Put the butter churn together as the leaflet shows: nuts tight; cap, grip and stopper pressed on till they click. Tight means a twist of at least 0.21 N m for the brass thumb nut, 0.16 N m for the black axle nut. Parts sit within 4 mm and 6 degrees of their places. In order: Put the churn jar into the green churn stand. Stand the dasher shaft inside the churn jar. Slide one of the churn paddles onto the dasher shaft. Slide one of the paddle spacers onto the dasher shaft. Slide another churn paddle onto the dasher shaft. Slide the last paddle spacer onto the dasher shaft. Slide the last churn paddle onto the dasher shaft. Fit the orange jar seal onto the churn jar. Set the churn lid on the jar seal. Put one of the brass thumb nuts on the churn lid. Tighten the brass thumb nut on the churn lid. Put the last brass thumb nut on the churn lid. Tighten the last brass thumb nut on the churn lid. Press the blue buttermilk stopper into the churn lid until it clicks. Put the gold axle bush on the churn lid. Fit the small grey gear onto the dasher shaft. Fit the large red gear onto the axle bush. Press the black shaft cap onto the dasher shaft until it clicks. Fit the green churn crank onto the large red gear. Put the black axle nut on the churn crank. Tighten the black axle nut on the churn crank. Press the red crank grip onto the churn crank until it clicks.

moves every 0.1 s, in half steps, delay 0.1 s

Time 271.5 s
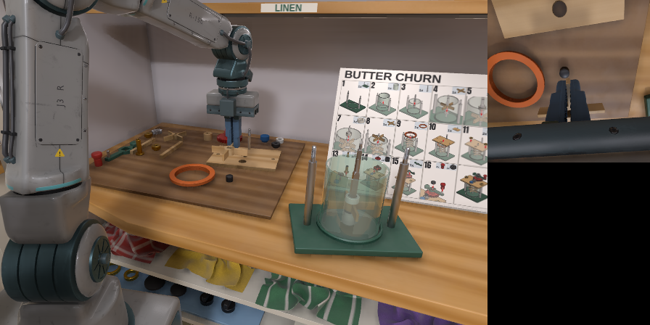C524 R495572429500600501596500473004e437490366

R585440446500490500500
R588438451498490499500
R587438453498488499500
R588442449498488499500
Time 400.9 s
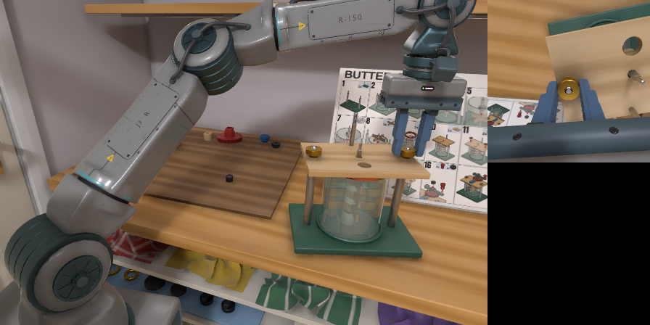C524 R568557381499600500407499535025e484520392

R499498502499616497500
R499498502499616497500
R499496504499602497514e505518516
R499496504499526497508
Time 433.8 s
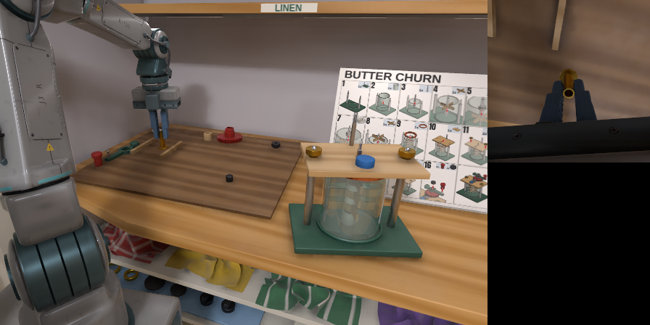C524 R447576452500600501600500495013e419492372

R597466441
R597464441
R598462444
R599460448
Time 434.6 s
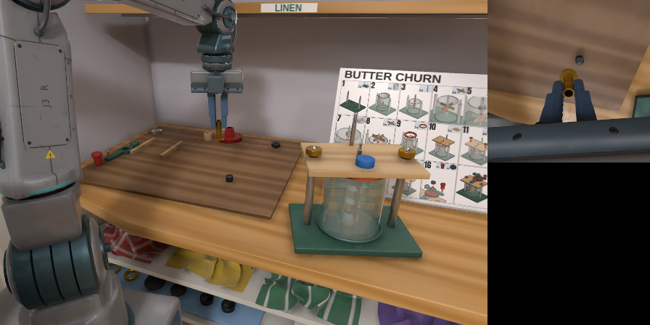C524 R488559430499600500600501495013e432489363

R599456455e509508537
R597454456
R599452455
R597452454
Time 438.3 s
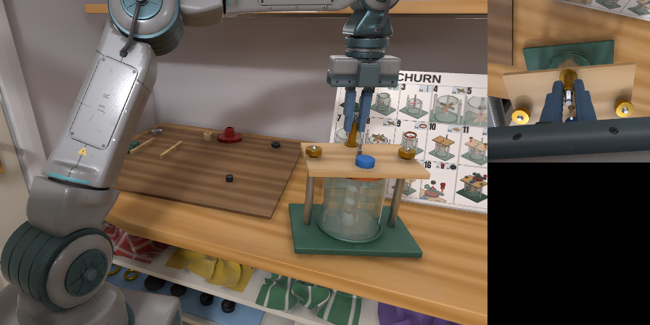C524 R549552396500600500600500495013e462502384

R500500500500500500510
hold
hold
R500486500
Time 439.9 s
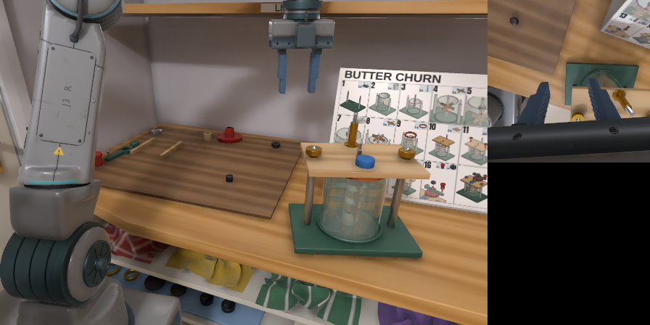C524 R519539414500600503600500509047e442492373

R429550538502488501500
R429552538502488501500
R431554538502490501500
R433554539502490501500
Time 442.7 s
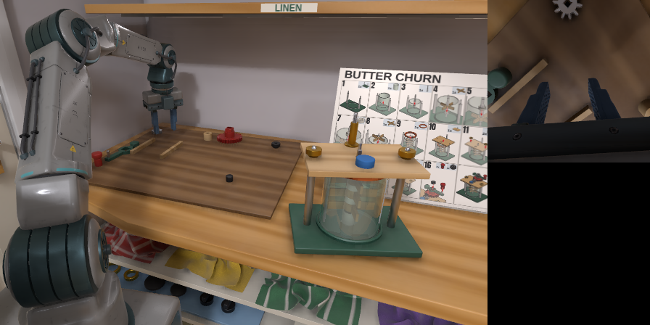C524 R430587504493599510580500560047e416517411

R450500581501488503500e502576564
R457500572501490503500
R467498556504494501500
R479498537502496501500
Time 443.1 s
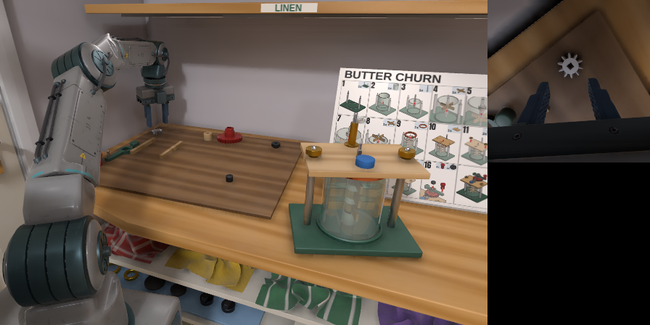C524 R423587517491599510576500564047e417532423

R488498517502498501500
hold
hold
hold
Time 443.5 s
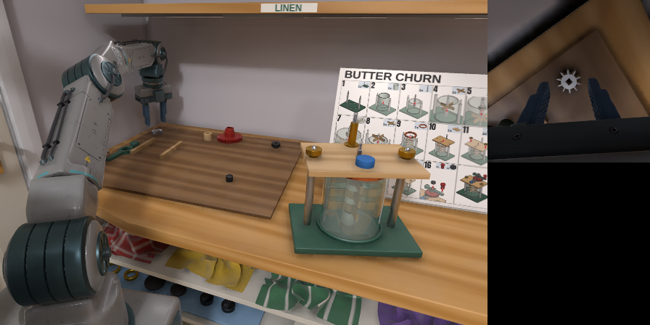C524 R422587519491599511576500565047e418535425

R503520499
R503538497500498500500
R501542496
R501530498
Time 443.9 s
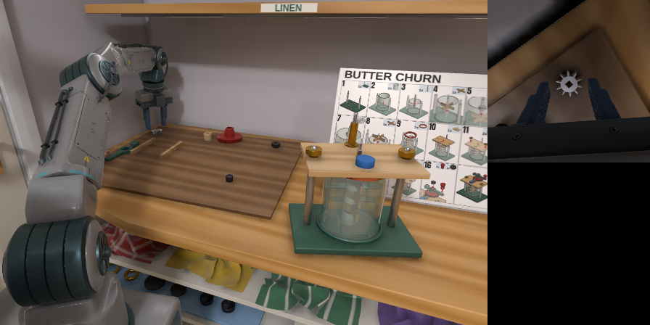C524 R422594519491599510575500566047e417534425

R501516498
hold
hold
R500500500500500500460
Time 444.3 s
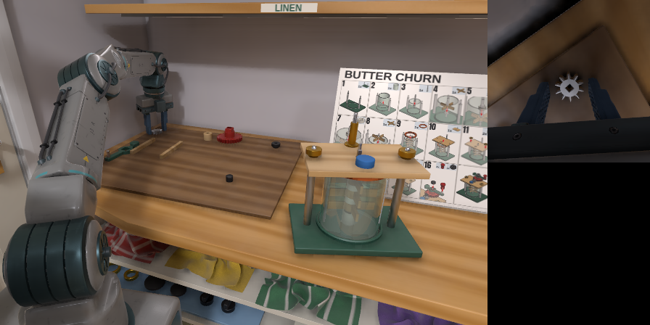C524 R422595518491599511575500566045e417534425

R500500500500500500460
R500500500500500500466
hold
R500498500
R500486500
R502472501
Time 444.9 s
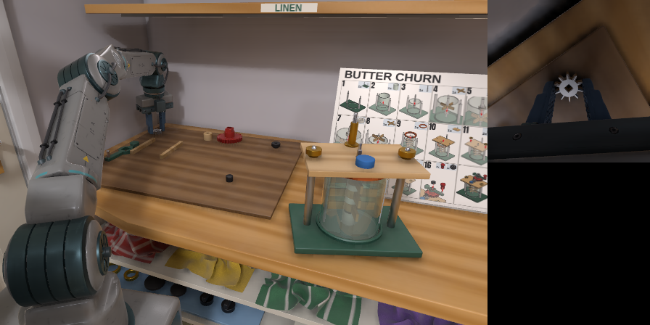C524 R422594519491599511575500566033e417534425

R502466501
R500472500
R498484499
hold
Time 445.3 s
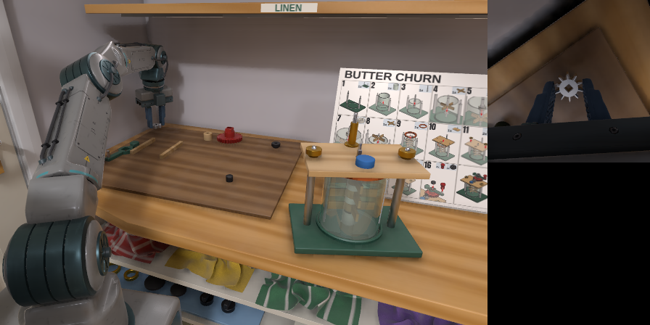C524 R422589519491599511575500566033e418534425

hold
hold
R518496477500506500500
R536494449500514500500
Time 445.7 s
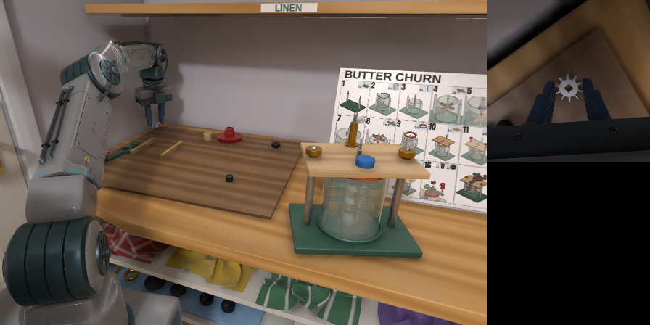C524 R423589517491599510576500565033e418532424

R553490421502520501500
R561494409500522500500e486416426
R566494402498524499500
R566492400498524499500
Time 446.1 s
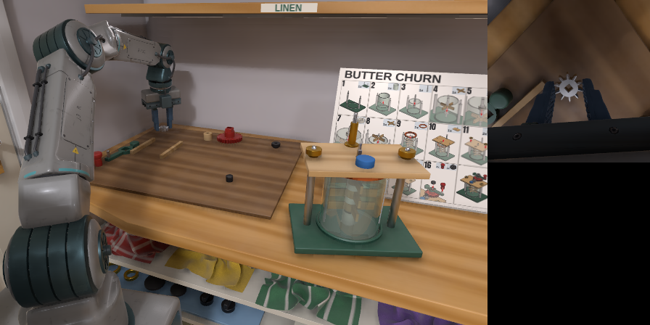C524 R436587497493599513586500550033e415515409

R566490400498524499500
R568488400500524500500
R568484402500524500500
R568480402498524499500
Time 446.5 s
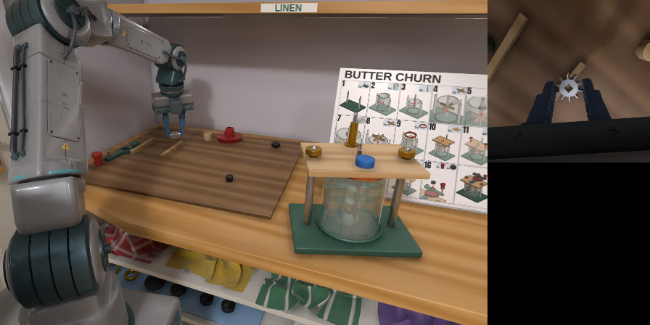C524 R448585480495599514593500537033e419502393

R567478404498524499500e517460434
R567476406498526499500e518464432
R568474407498526499500e525468430
R570470407499524502500e530470428
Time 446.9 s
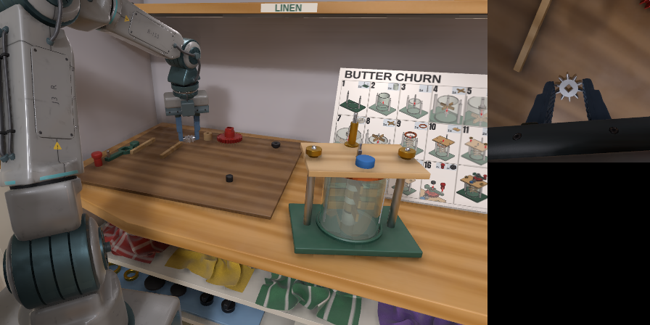C524 R464579458498599514598500517033e423494379

R570468407499524502500
R570466409498524499500
R569466411498524499500
R571464412498524499500
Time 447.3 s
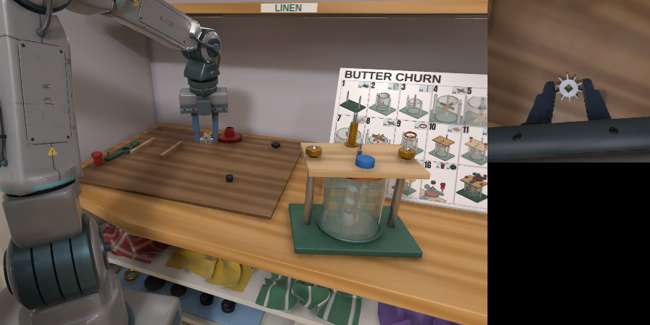C524 R477573441499599514600500503033e430489363

R575462413500524500500
R574460415500524500500
R575460417498526499500
R577458420498526499500
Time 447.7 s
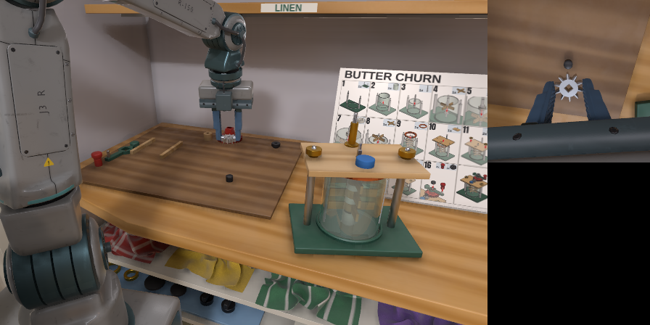C524 R492565424502599514599500485033e438487348

R579458421498524499500
R581458421500524500500
R582458424500524500500
R584460429500524500500
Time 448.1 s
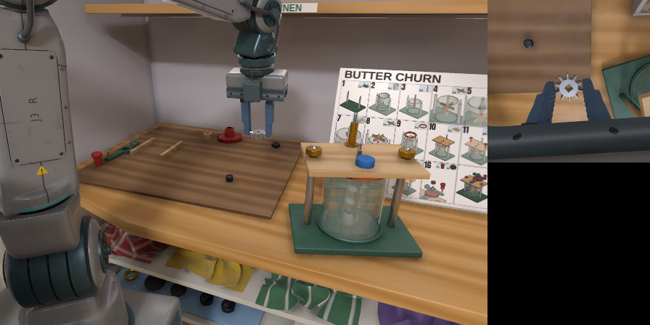C524 R511555406504599514594501466033e440487343

R588460432498524499500
R591462435498526499500e490510615
R595466441499526497500e511520632
R602472447499524497500
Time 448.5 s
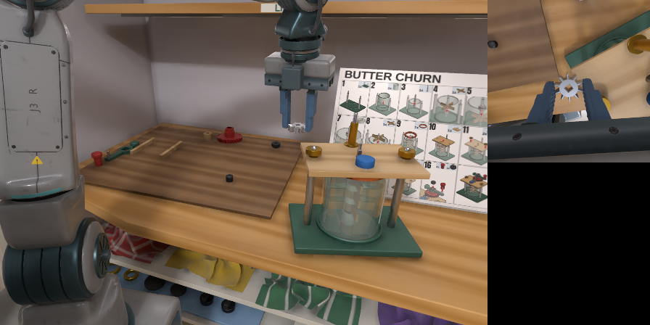C524 R530548393507599512586500450033e439489363

R603484454500524500500
R601496462500522500500
R580506474500518500500
R556510483501512498500
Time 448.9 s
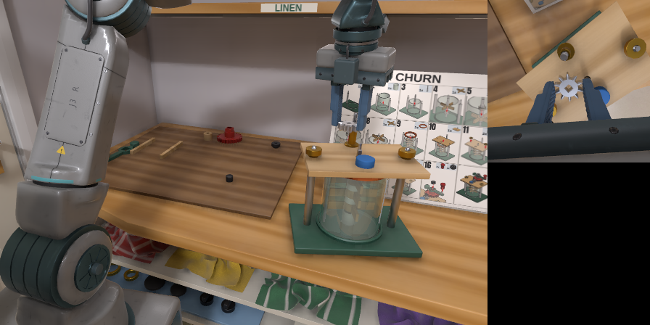C524 R547547386508599511579501439033e455497378

R528506490
R509502497
hold
hold
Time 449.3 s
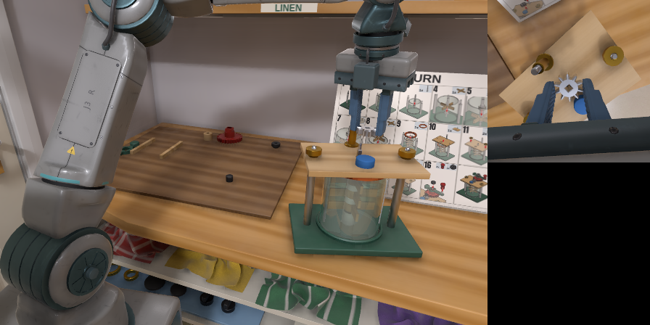C524 R551548385509599511578500437033e458498379

hold
R489504488498502499500
R480510479
R480514479e483492494
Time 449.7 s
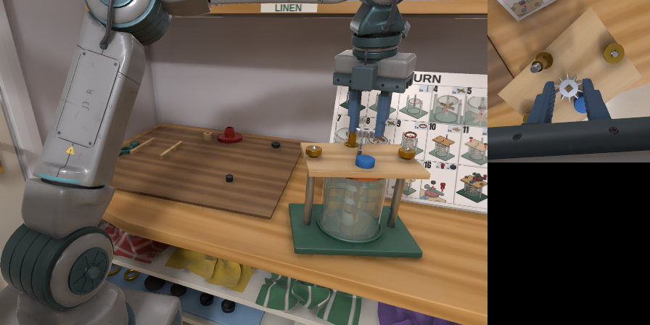C524 R549549383509599511577499436033e456497378

R491520489499500502500
R498522499
R500520500
R500518500
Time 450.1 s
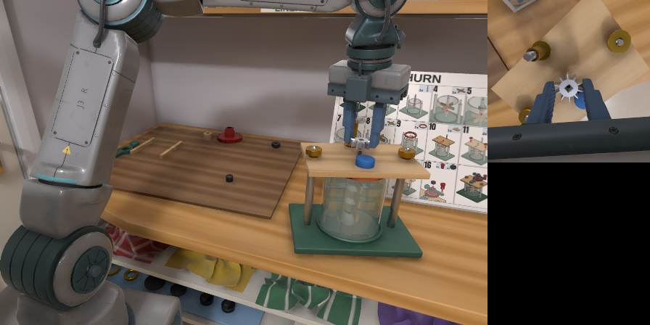C524 R548553382509599510577500436033e455497378

R500518500
R500518500
R500516500
hold
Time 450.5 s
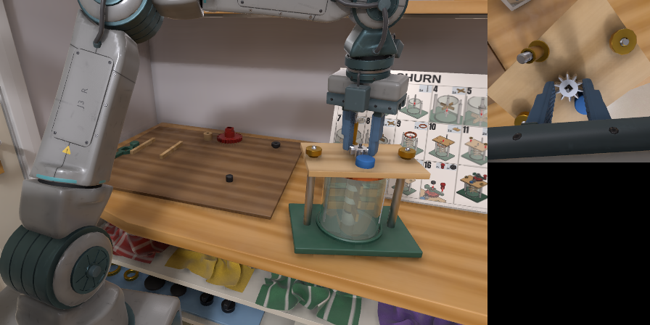C524 R548557382509599510577500436033e455497379

R499504502
hold
R500500500
R500500500500500500515
R500500500500500500508
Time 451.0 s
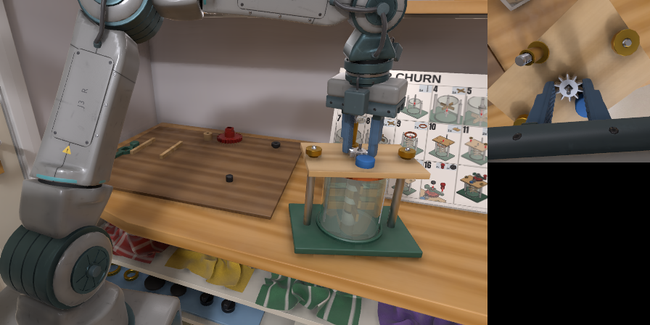C524 R548557382509599510577500436033e455497379

hold
hold
R500496500
R500472500
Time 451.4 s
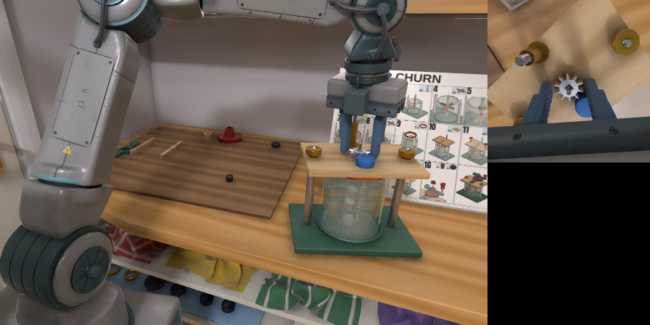C524 R548557382509599510577500436041e455497379

R497446501500502500506
R482428515500510500500
R462428534499520502500
R439456558497524501500e446490503
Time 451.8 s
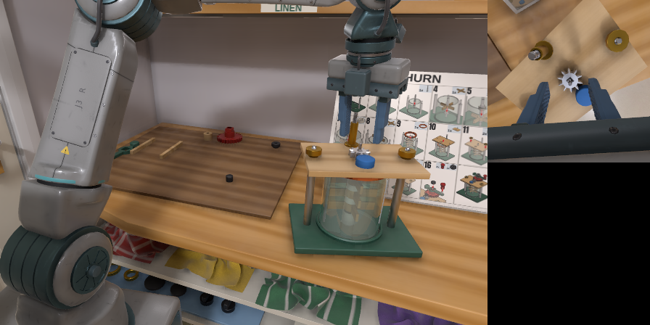C524 R544544385509599509573500431047e452495377

R426494571497526501500e432490507
R420526577499526504500e429492506
R422542571499526504500e432494507
R424552570499526504500e436502517
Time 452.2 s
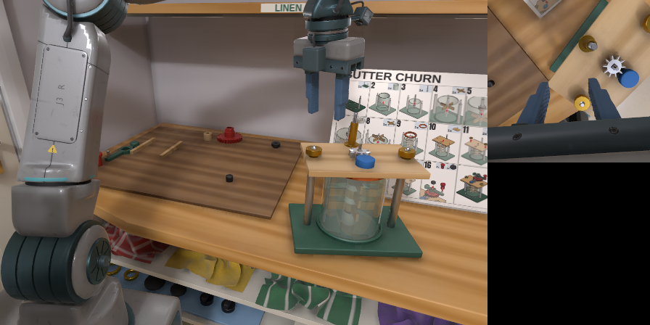C524 R531546398509599507560500420047e438494378

R426558571499526502500e439508526
R429562569499526502500
R431564568499526504500
R435566569499526504500
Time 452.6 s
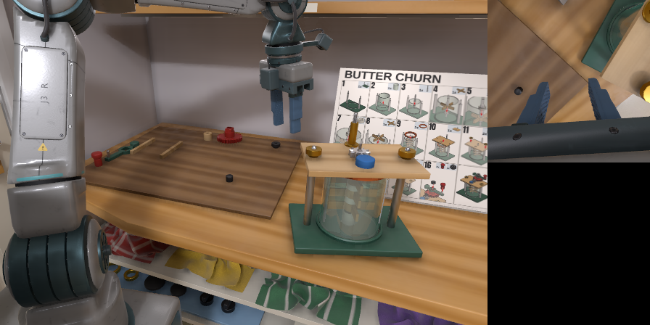C524 R516558412509600504544500410047e426496385

R437568570499524504500
R440566573499524504500
R443564578499526502500e460542558
R449560586499526502500e465548562
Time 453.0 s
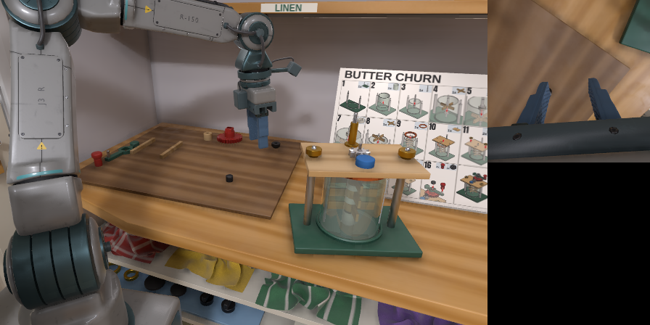C524 R503572427506600501527500404047e417504396

R453552592501526503500e472550560
R461540599501526503500e485552558
R466530605501526503500e494554557
R470516610501524504500e505554556
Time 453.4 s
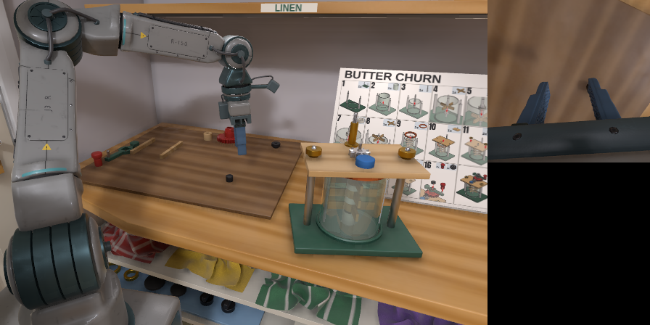C524 R494582446505600500508499400047e413515408

R478506613501526503500
R484496615501526503500
R485492617501526503500
R487486616503526503500
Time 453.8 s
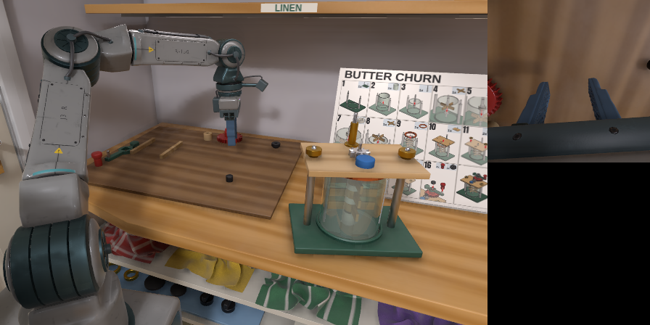C524 R488583473503600499488499401047e418525419

R490486615503526503500e560556547
R491490611503524503500e572560543
R493496605501522503500e586560534
R493500584504518501500e580548526
